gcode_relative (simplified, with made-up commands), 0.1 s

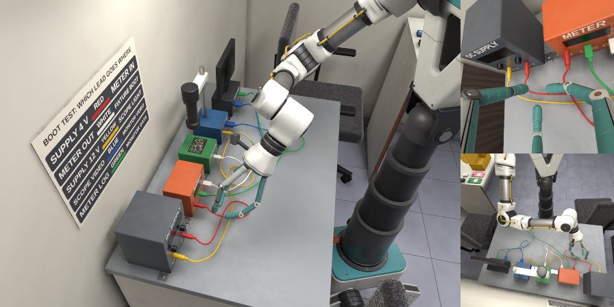R 560 75 899, 61 22 -76, -68 -35 -65, 32, tips 0 -22 200, 19 11 199, -19 12 199. Base. Camera 625 592 1635, -12 -69 -71, -99 16 0

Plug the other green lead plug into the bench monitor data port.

G91 G1 X4.6 Y7.6 Z-2.4 A-1.8 B-1.9 C-0.2 S32.1
